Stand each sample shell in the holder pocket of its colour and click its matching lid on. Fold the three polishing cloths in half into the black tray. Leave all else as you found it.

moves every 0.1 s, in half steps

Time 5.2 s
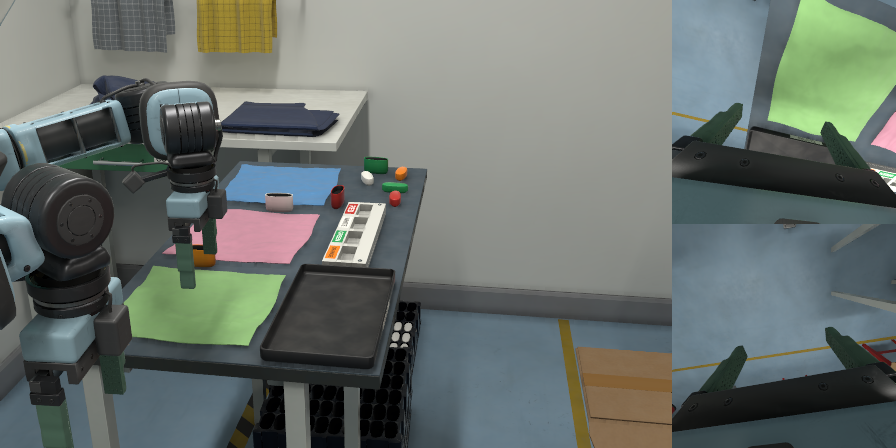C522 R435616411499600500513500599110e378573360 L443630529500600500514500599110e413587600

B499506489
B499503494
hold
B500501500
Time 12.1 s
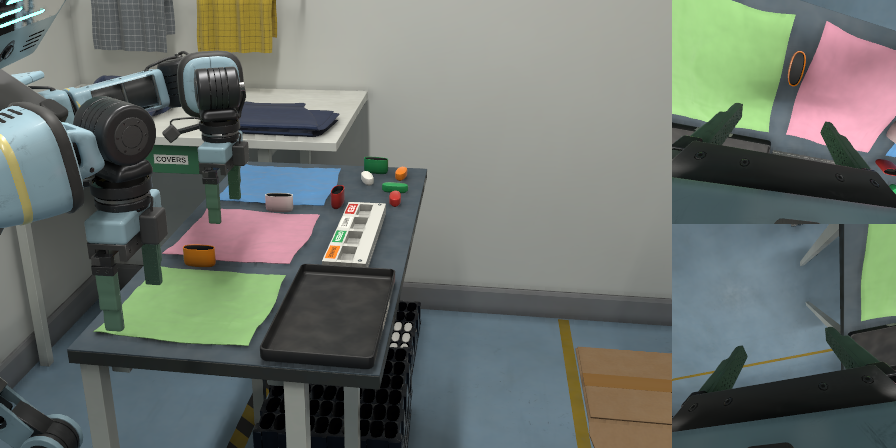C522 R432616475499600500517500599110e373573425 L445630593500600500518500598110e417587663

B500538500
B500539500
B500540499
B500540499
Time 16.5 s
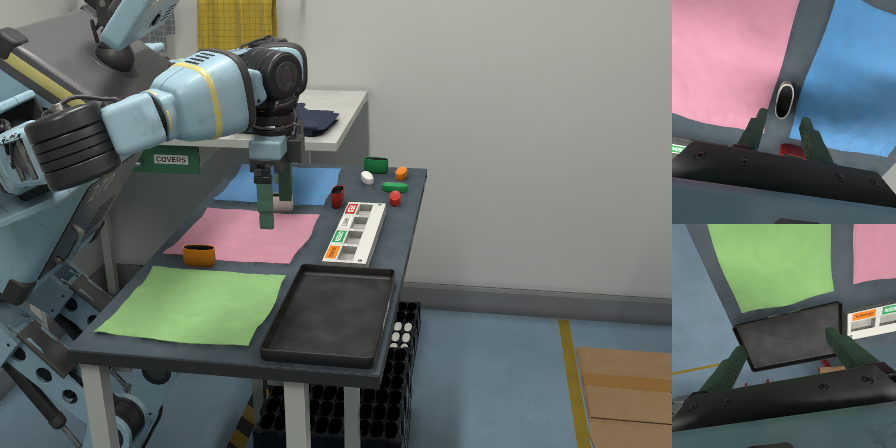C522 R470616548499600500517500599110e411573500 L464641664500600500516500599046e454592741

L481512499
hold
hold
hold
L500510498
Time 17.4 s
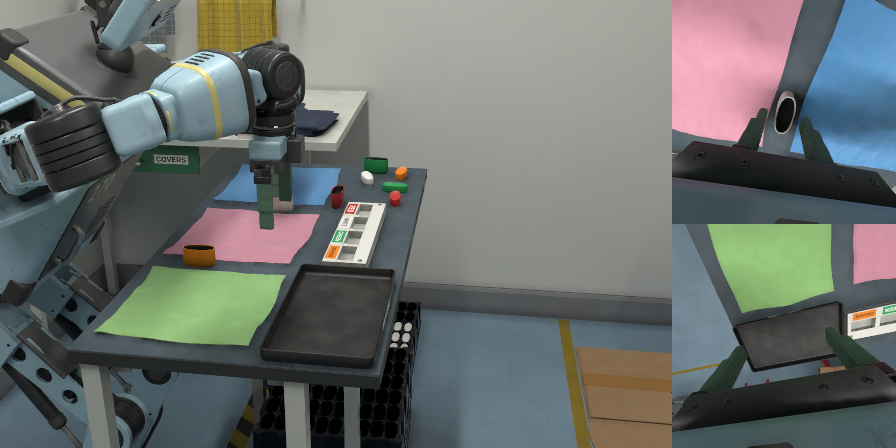C522 R470616548499600500517500599110e411573500 L463649664499600500515500599046e454596741

L500530498498500500500
L500516500
hold
hold
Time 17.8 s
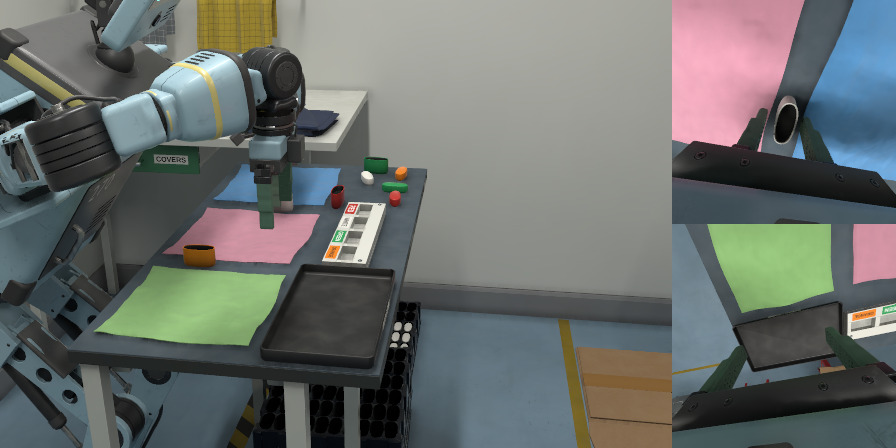C522 R470616548499600500517500599110e411573500 L463654664499600500515501599046e454598741

L500500500500500500497
hold
L500500500500500500497
hold
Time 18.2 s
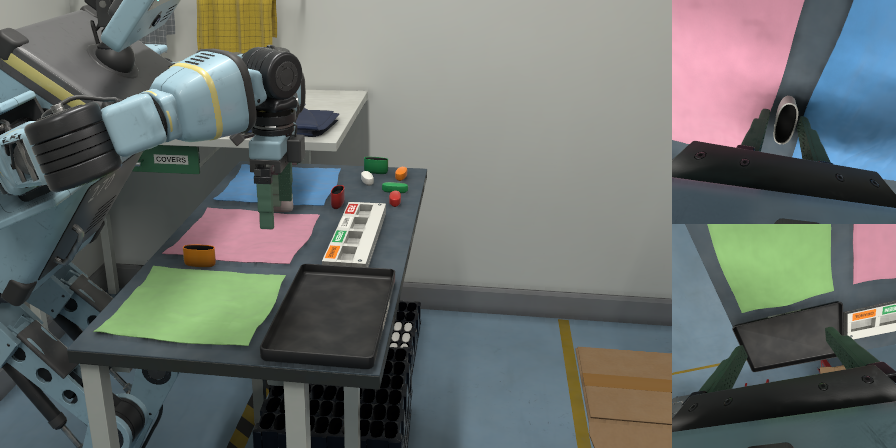C522 R470616548499600500517500599110e411573500 L463654664499600500515501599040e454598741

L500498500500500500497
hold
L500500500500500500497
hold
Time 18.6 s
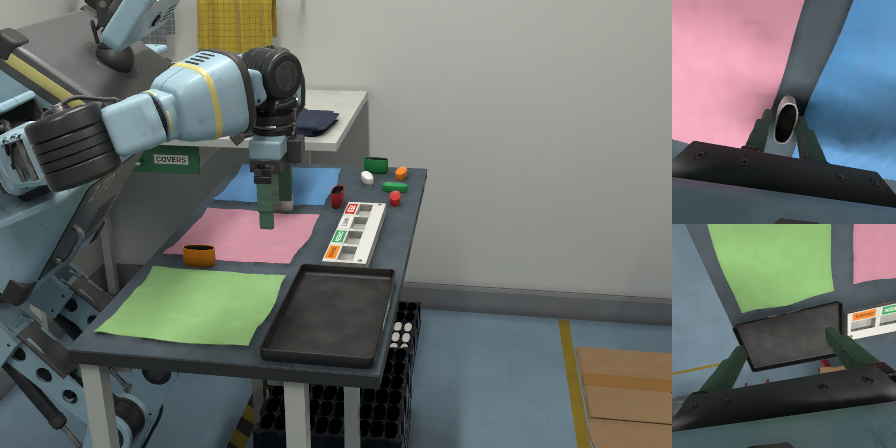C522 R470616548499600500517500599110e411573500 L463653664499600500515501599034e454598741

L500500500500500500497
hold
L500500500500500500497
hold
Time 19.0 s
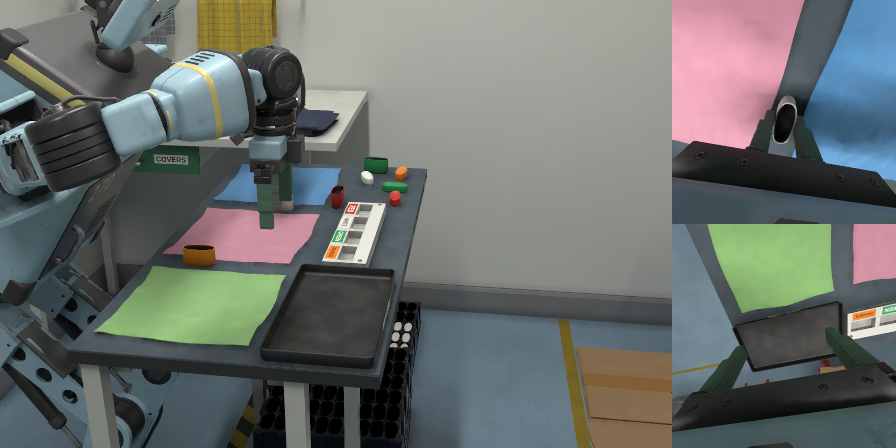C522 R470616548499600500517500599110e411573500 L463653664499600500515501599028e454598741

L500500500500500500497
hold
L500500500500500500497
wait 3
L502486500
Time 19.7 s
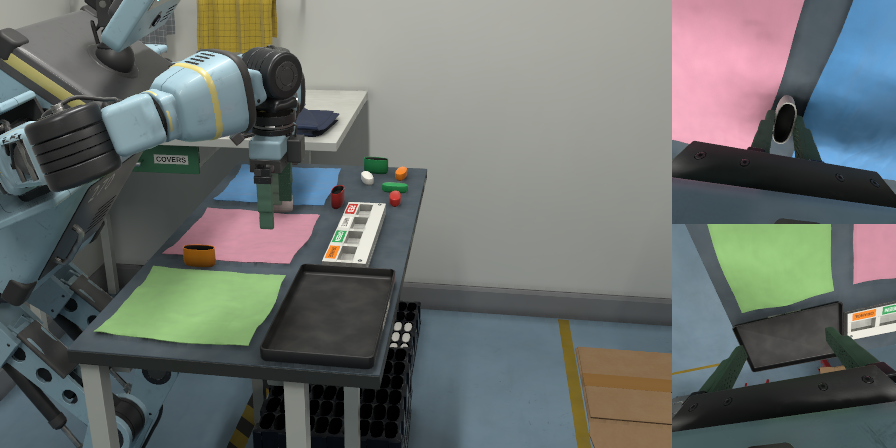C522 R470616548499600500517500599110e411573500 L463653664499600500515501599026e454598741

L501468498
L507450494
L514444488502502500500
L519458485502514500500
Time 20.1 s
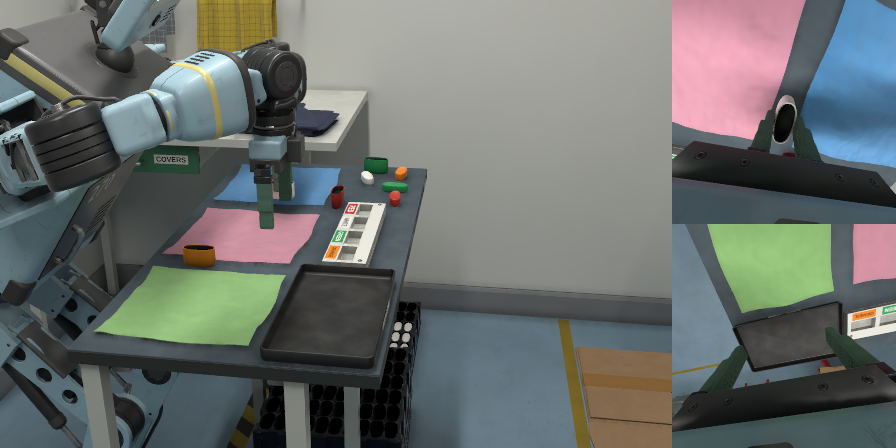C522 R470616548499600500517501599110e411573500 L464644663499600500516500599026e455594740

L521480484500526500500
L522492482500532500500
L526494479500534500500e514490480
L529496476500534500500
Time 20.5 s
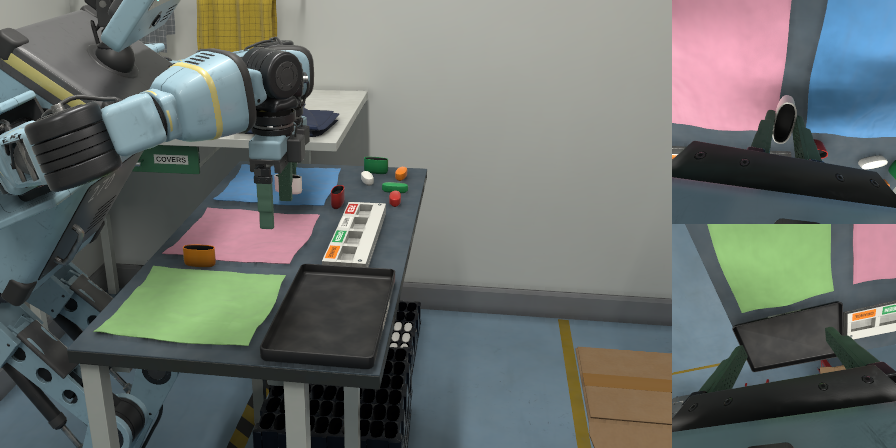C522 R470616548499600500517501599110e411573500 L469641659499600500537500593026e458592735

L531498476500534500500
L531500476500534500500
L531500476500534498500
L531500474500534498500
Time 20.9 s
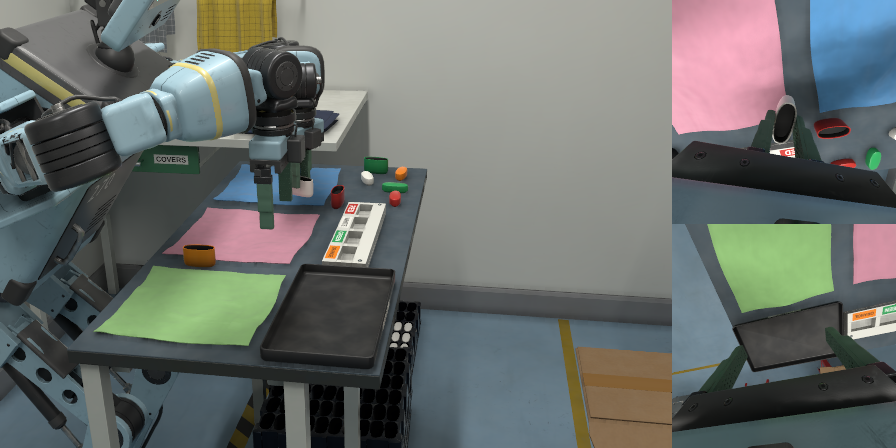C522 R470616548499600500517501599110e411573500 L476641653500600500559500581026e462592730

L531500474500534500500
L533500475500534500500
L533500475500534500500
L531498476500534500500
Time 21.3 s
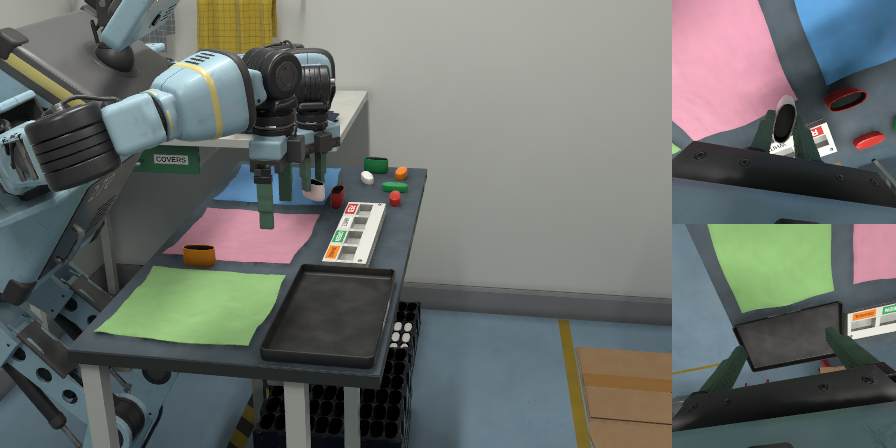C522 R470616548499600500517501599110e411573500 L482641649499600501576500566026e465593723

L531498476500534500500
L531500476500534498500
L531500474500532498500e511494468
L533498473500532500500
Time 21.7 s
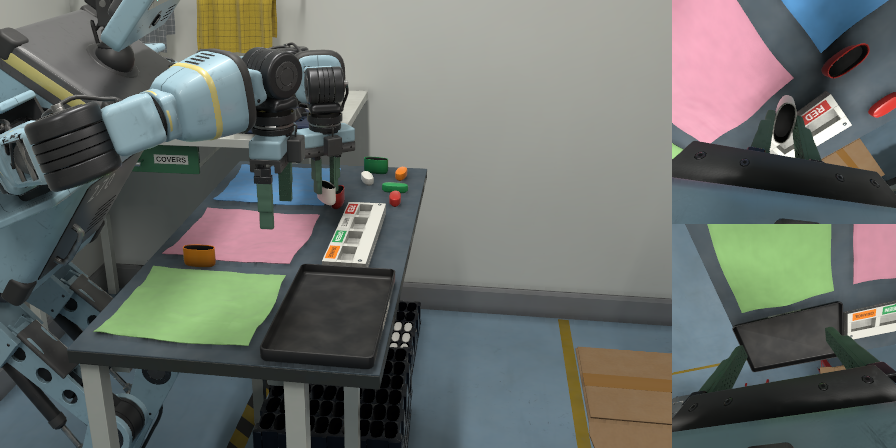C522 R470616548499600500517501599110e411573500 L489640643500600501591500542026e467593717

L533498473500534500500
L531498476498534500500
L531500476500534500500
L531500476500534498500
